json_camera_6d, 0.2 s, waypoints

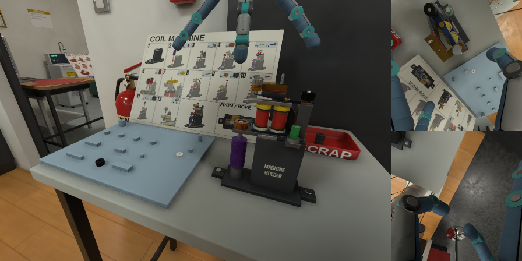R 345 -77 98, 0 91 41, 75 27 -61, 30, tips 0 -21 111, 94 0 111, 0 22 111, -93 0 111. L 66 -116 264, 0 92 40, -21 39 -90, 105, tips 0 59 123, 96 0 108, 0 -59 123, -96 0 109. Base. Head 22 24. Camera 215, 0 -91 -41
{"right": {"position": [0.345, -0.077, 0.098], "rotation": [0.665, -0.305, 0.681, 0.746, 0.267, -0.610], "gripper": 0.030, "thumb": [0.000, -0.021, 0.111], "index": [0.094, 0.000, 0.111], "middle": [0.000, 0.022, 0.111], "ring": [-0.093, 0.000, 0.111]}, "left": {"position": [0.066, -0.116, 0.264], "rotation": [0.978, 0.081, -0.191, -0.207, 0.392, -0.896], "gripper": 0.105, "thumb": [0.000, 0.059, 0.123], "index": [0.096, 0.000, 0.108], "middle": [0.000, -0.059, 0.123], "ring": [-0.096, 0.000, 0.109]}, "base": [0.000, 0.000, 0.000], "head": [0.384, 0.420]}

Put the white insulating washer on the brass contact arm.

{"right": {"position": [0.345, -0.077, 0.098], "rotation": [0.665, -0.305, 0.681, 0.746, 0.267, -0.610], "gripper": 0.030, "thumb": [0.000, -0.022, 0.111], "index": [0.097, 0.000, 0.108], "middle": [0.000, 0.022, 0.111], "ring": [-0.097, 0.000, 0.108]}, "left": {"position": [0.023, -0.084, 0.297], "rotation": [0.956, -0.122, 0.265, 0.292, 0.382, -0.877], "gripper": 0.080, "thumb": [0.000, 0.050, 0.123], "index": [0.096, 0.000, 0.108], "middle": [0.000, -0.041, 0.121], "ring": [-0.097, 0.000, 0.109]}, "base": [0.000, 0.000, 0.000], "head": [0.381, 0.411]}
